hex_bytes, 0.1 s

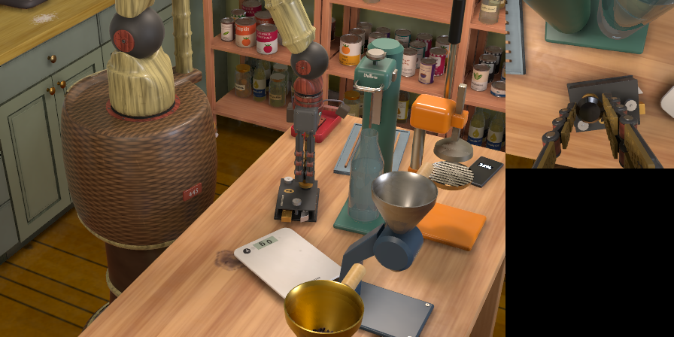R 118 1029 1629, 0 100 0, -21 0 -98, 40. Camera 1116, 0 53 85, 100 1 0

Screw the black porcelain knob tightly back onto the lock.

8008008008017FD80B9F8
